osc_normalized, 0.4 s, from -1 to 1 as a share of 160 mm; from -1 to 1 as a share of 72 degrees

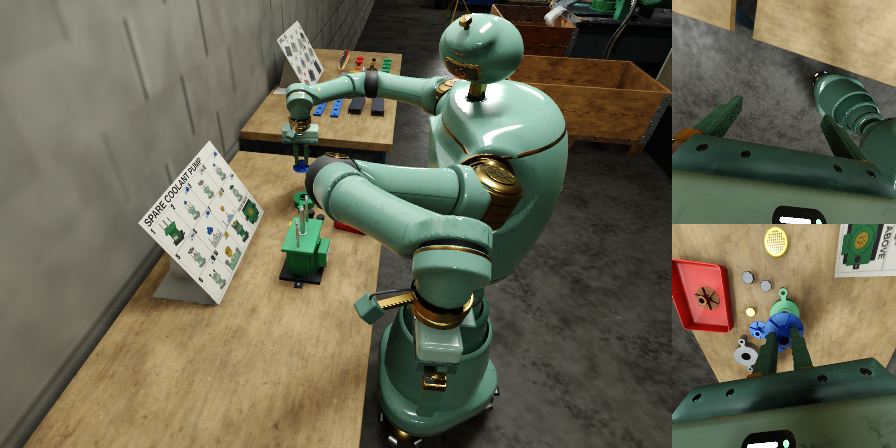R 518 -241 189, 1 0 -100, 100 10 1, 19. L 205 580 360, 0 0 -100, 0 -100 0, 110. Base. Camera 299 899 853, 7 -78 -63, -99 -10 2

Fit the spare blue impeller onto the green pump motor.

[-0.111, 0.622, 0.276, -0.001, 0.000, 0.120, 1.00, 0.000, 0.000, 0.000, 0.000, 0.000, 0.000, -1.00, 0.000, 0.000, 0.000]
